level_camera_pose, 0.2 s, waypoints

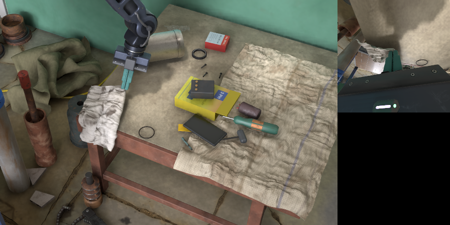R -137 1183 1204, -25 92 -29, 96 21 -16, 1. Camera 1246, 0 74 68, 100 0 0
R466796551475592471596521484001

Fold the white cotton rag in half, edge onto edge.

R470796554475592470596527502000
